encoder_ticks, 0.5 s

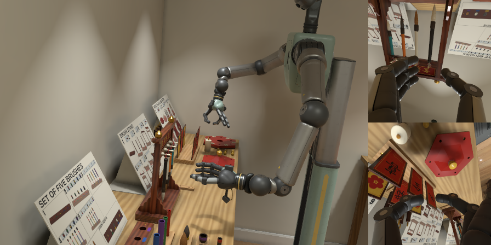R joints 45 57 -63 106 -63 -15 -25, 481 -215 197, 14 35 -93, -87 49 5, 20, tips 0 -20 129, 23 103 129, 0 18 131, -23 103 129. L joints -5 61 -61 56 70 25 3, 460 580 206, 99 -16 -2, 16 99 -1, 45, tips 0 32 145, 23 -30 147, 0 -30 147, -23 -30 147. Torso joints 927. Base. Camera 344 1899 743, 13 -96 -25, -98 -16 9
2555,2699,1331,3254,1328,1883,1758,20,0,-20,129,23,103,129,0,18,131,-23,103,129,1993,2746,1354,2689,2841,2329,2082,45,0,32,145,23,-30,147,0,-30,147,-23,-30,147,927,0,0,2048

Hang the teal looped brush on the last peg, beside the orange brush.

done
